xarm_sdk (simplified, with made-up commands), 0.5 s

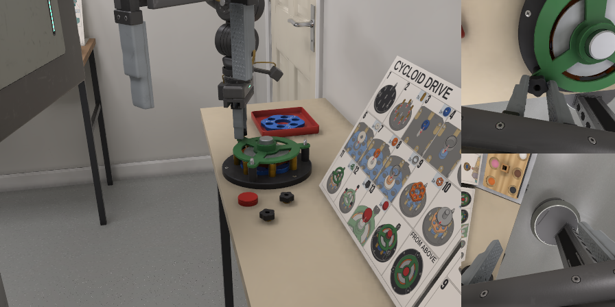R 394 -203 378, 0 0 -100, -66 -76 0, 110. L 357 484 70, 0 0 -100, -11 -99 0, 26. Base. Camera 491 -701 511, -12 91 -38, 99 11 -5
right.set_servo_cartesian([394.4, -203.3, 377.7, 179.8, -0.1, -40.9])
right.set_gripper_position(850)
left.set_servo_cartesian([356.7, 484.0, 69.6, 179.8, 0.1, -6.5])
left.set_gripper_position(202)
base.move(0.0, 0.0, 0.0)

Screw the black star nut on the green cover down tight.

right.set_servo_cartesian([394.7, -203.2, 377.6, 179.8, -0.1, -40.9])
left.set_servo_cartesian([357.2, 484.4, 70.3, 180.3, -0.1, -66.7])
left.set_gripper_position(2)
